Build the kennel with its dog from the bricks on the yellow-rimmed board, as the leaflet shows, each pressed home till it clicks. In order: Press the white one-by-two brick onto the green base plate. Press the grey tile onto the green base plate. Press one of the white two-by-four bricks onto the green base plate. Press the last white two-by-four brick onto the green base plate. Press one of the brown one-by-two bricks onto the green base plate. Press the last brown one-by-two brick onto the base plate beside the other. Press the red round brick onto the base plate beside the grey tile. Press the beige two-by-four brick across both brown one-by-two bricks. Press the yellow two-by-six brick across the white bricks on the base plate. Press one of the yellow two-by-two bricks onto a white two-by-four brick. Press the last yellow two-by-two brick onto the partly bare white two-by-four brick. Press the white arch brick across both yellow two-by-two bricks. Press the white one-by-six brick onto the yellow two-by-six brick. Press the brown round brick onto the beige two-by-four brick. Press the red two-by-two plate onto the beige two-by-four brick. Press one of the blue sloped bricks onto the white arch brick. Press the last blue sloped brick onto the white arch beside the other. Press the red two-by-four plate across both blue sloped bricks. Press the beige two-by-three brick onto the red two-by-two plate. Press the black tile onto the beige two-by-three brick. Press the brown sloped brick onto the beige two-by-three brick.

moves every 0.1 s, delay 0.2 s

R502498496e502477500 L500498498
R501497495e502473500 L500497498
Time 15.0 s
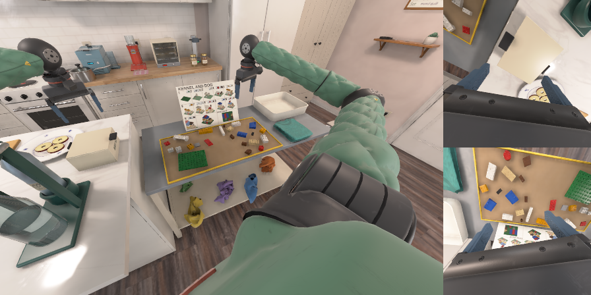C543 R532586447500600500428500431110e631565374 L359582384500600500429500430110e341536258

R501493495e502472500 L500493498
R502488496e502469500 L500487498e505494509
R502482496e502464500 L501482499e505488509
R502476496e502458500 L501476499e505481509
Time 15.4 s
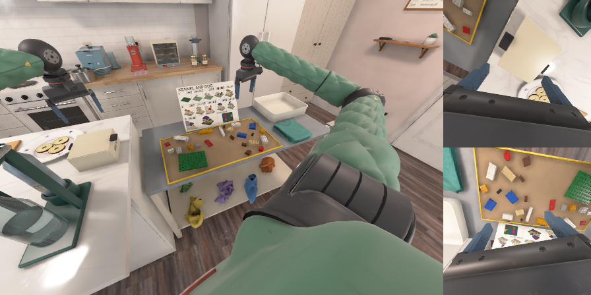C543 R532587446500600500428500431110e631563374 L359582384500600500429500430110e341537258

R502473496e502453500 L500473498e505478509
R502470496e502449500 L500469498e506477509
R502470496e502449500 L500470498e506478509
R503475495e502454499 L500475498e505482509
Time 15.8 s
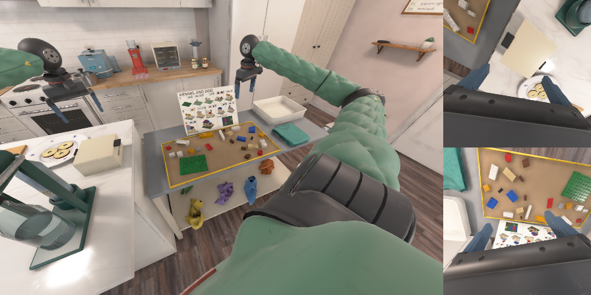C543 R532586446500600500428500431110e631565374 L359582384500600500429500430110e341538258

R503478495e502458499 L499478498e505483509
R502478496e502457499 L500478498e505482509
R502476496e502455500 L500477498e505481509
R503477495e502456499 L500477498e505482509
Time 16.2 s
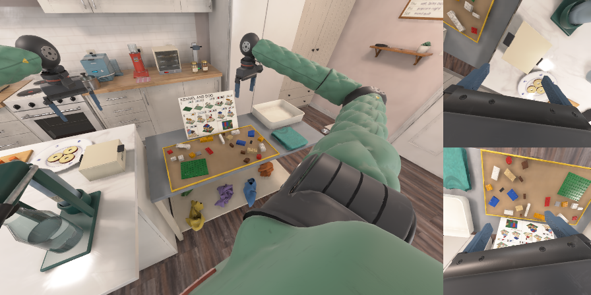C543 R532585446500600500428500430110e631563374 L359581384500600500429500430110e341537258

R503475495e502454499 L500474498e506480510
R503478496e502455500 L501477498e506482510
R502479496e502455500 L500479498e506484510
R502482496e502458500 L500482498e505487510
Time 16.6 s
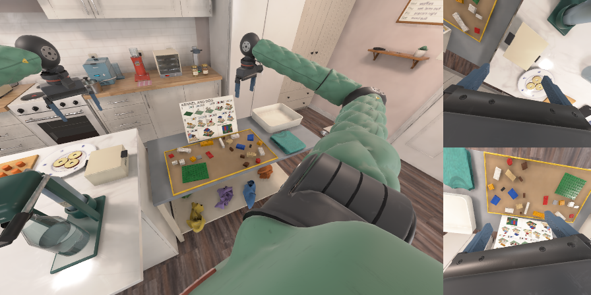C543 R532584446500600500428500431110e631563374 L359580384500600500429500430110e341537258

R503478495e502456499 L500478498e505484510
R503477495e502455499 L500476498e506481510
R502479495e502457500 L500478498e506483510
R503480495e502456499 L500480498e506485510
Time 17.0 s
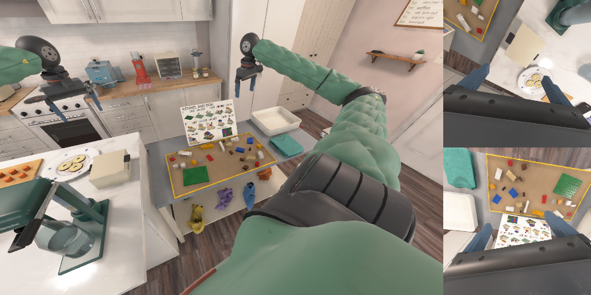C543 R532585446500600500428500431110e631562374 L360580384500600500429500430110e341535257

R503481495e503457499 L500481498e505486510
R502484495e502461500 L500484498e505486510
R502487496e502464500 L500488498e505489510
Re502469500 L501493498
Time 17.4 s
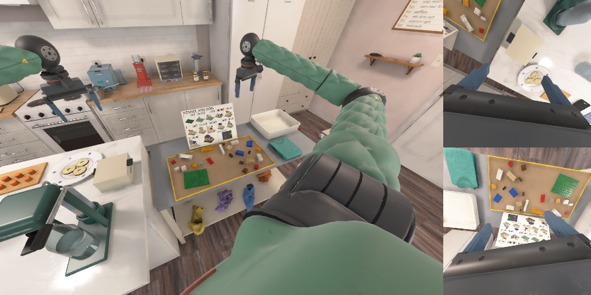C543 R532585446500600500428500431110e631564374 L359581384500600500429500430110e341537258

hold
hold
hold
L500498498
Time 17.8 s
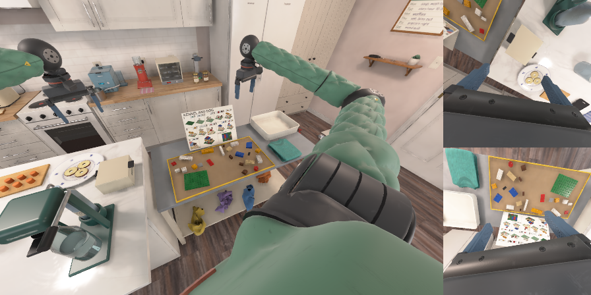C543 R532586446500600500428500431110e631564373 L360582384500600500429500430110e341536257

hold
Re500484501
Re497495503
Re495503504
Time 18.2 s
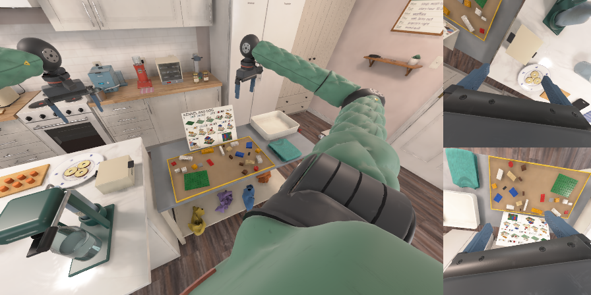C543 R532587446500600500428500431110e631566374 L360583384500600500429500430110e341537257

Re494512504
Re489518506
R501498497e488523506
Re485525507
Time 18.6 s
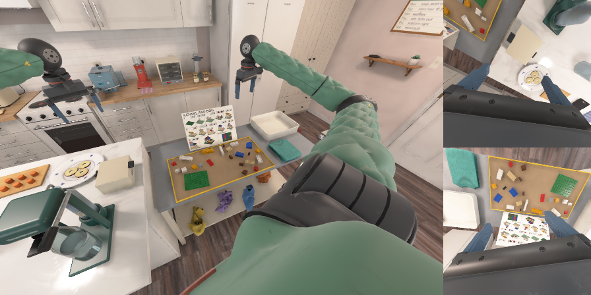C543 R532587446500600500428500430110e629573374 L360583384500600500429500430110e341537258

Re484526507
Re486520506
R500499498
hold
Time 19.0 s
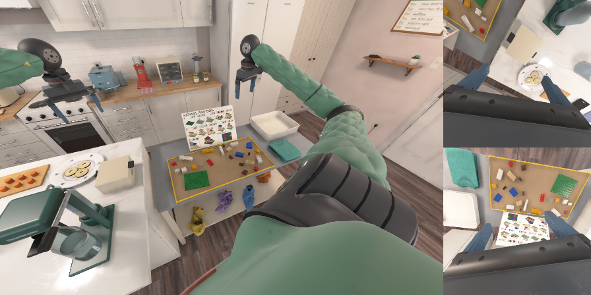C543 R532586446500600500428500430110e625582375 L360582384500600500429500430110e341536257

hold
hold
R489501493501497500479e498488505
R475505488501495500460e496478509
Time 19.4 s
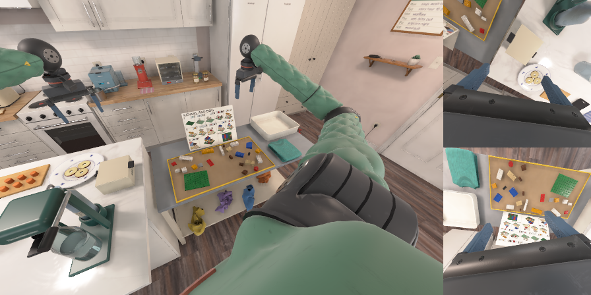C543 R532586446500600500428500430110e624583376 L360582384500600500429500430110e341536257

R464509485500492500460e482496515
R457511483500489501460e466524519
R452513483500487501462e463525520
R451515483500487501460e467512519
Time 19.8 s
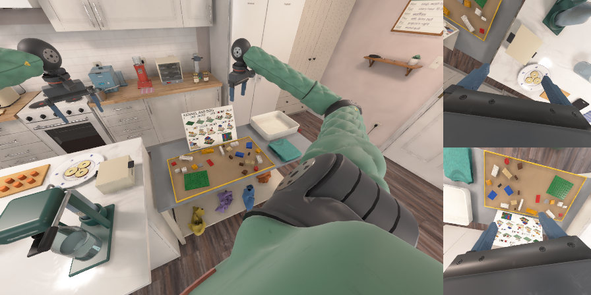C543 R520590442500600500435500424076e623576379 L359582384500600500429500430110e340536258

R451516481500486501479e468505519
R453517481500486500500e467503519
R453518481501486501500e466504518
R453519482501486501500e462512517
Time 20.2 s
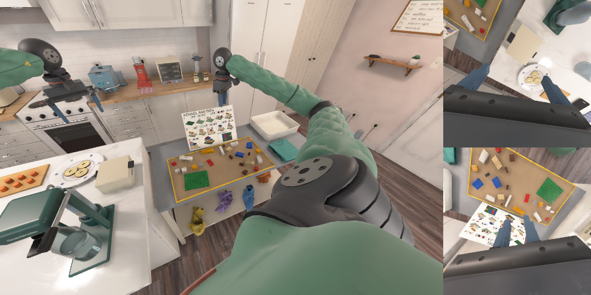C543 R499597435500600500451500413027e612581385 L360583384500600500429500430110e341536257

R453522482500485501500e461514516
R454524483500486501500e458516515
R455526484500486501500e458522512
R456528484500486500500e456527510
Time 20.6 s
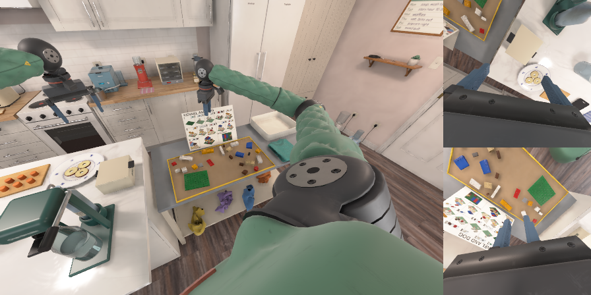C543 R480607429500600500471500404027e599583392 L360582384500600500429500430110e341536258

R458529484500486500500
R459530484500486501500
R461532485500486501500
R462535485500486500500
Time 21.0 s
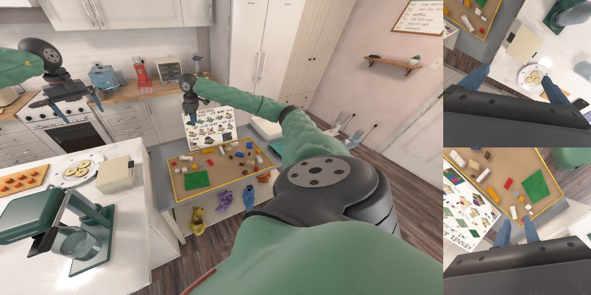C543 R461620422500600500491500400027e584591395 L360582384500600500429500430110e342536257

R463537486501486500500
R466539487501486501500
R469541488500486501500
R472542489500486500500
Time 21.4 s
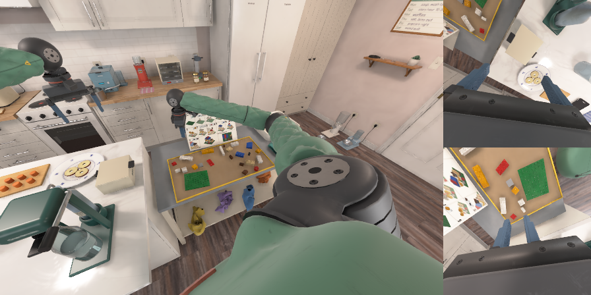C543 R445636417500600500512500401027e570601396 L361582384500600500429500430110e342536257

R474545490501486500500
R477547491501486501500
R480549492500487501500
R484549493500489500500
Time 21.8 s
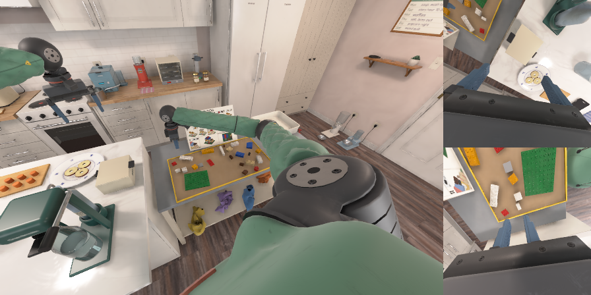C543 R433655413500600500533500406027e560609394 L361582384500600500429500430110e342536258

R487551494501491500500
R489551494501494501500
R492548496500497501500e482525487
R496543497
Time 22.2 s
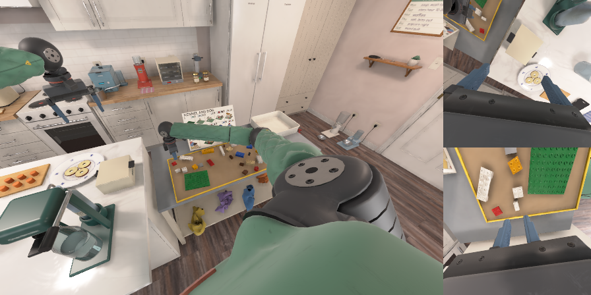C543 R427677411500600500547500412027e553618391 L361582384500600500429500430110e342536258

R498533498
R499524498501500500500
R499512499
R500506498
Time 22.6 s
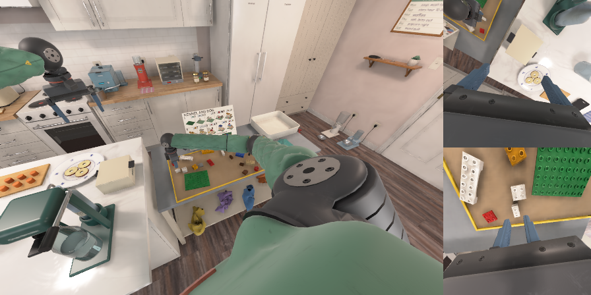C543 R425696410499600499549500413027e549626386 L361582384500600500429500430110e342536258

R500501499
hold
R500498499
hold
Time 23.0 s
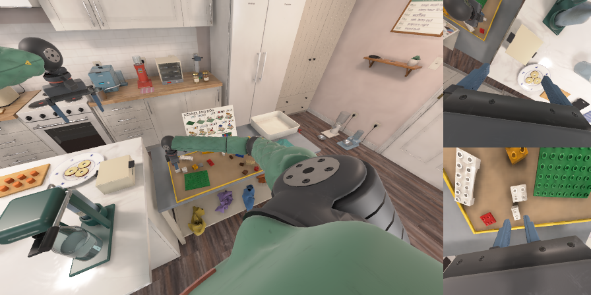C543 R425698410499600499549500413027e549627386 L361582384500600500429500430110e342536258

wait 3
R501497497
R501496497
R500497498
hold
hold
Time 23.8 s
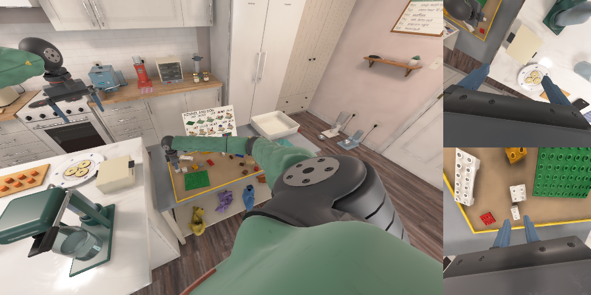C543 R425697410499600500549500413027e549627386 L361582384500600500429500430110e342536258

R500511501
R501524503501500499500
R501526501
R500519500
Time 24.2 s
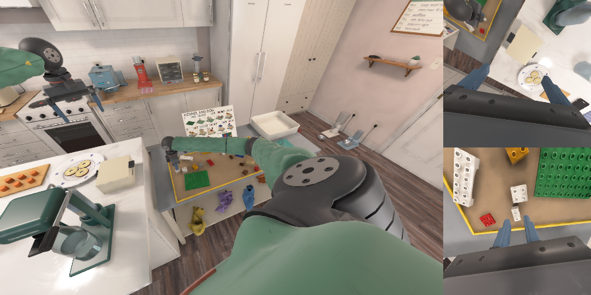C543 R425701411500600500549500413027e549628386 L361582384500600500429500430110e342536258

R500510499
hold
hold
R500498498500500500473
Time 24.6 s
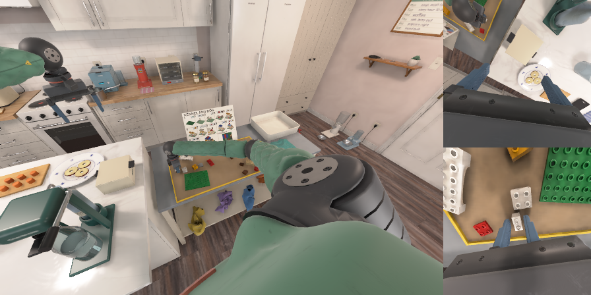C543 R425709411500600500548500413027e547631383 L361582384500600500429500430110e342536258

hold
R500498499
hold
hold
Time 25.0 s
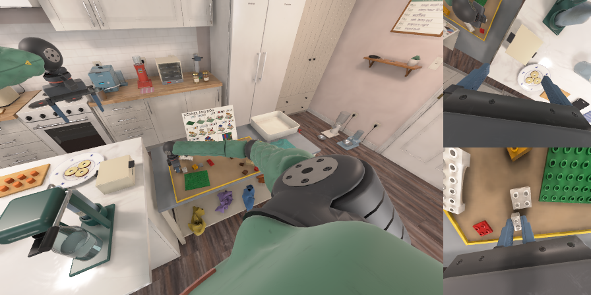C543 R425708411500600500548500413015e547631383 L361582384500600500429500430110e342536258

hold
R500485499
R503473498
R514467493500504500500
R528470487500507500500
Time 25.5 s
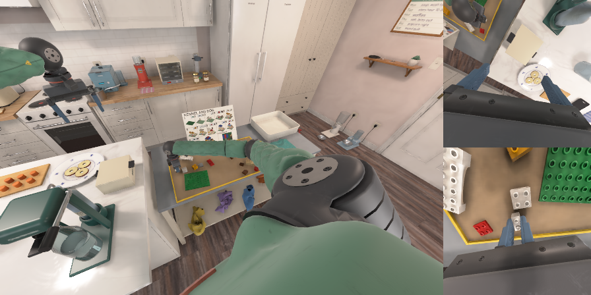C543 R425705411500600500549500413014e549629384 L361582384500600500429500430110e342536258

R539481483500510500500
R545494481500511500500
R543507482499511500500
R534515486499511500500
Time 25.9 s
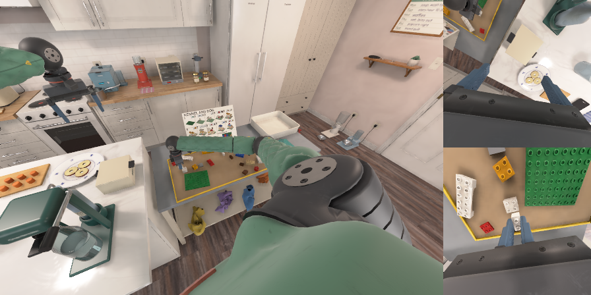C543 R435695407500600501540501409014e560626385 L361582384500600500429500430110e342536258

R520517490500509500500e510504495
R509515495500505500500
R502510497500502499500
R501505498
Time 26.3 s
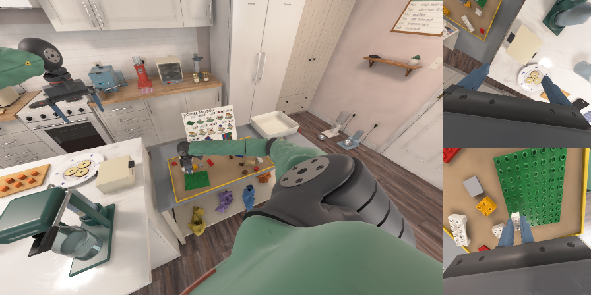C543 R449701401499600500525501403014e574626382 L360582384500600500429500430110e341536258

hold
R501499499
hold
hold
